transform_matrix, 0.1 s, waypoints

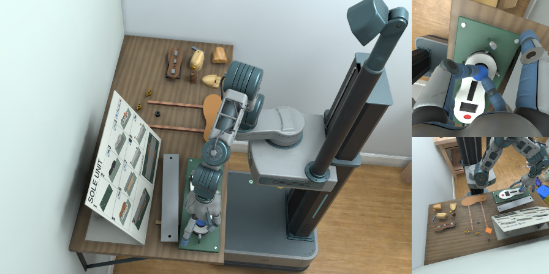R 332 378 63, 0 0 -100, 87 -49 0, 15, tips 0 -17 155, 97 0 156, 0 17 155, -97 0 155. Base. Camera 364 986 1357, -1 -58 -81, -100 -7 7
matrix: 0.492 0.871 0.001 0.332 0.871 -0.492 -0.001 0.378 0.000 0.001 -1.000 0.063; gripper: 0.015; thumb: 0.000 -0.017 0.155; index: 0.097 0.000 0.156; middle: 0.000 0.017 0.155; ring: -0.097 0.000 0.155
base: 0.000 0.000 0.000

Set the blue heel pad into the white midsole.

matrix: 0.489 0.872 0.000 0.333 0.872 -0.489 -0.010 0.378 -0.009 0.004 -1.000 0.057; gripper: 0.000; thumb: 0.000 -0.014 0.154; middle: 0.000 0.009 0.152
base: 0.000 0.000 0.001
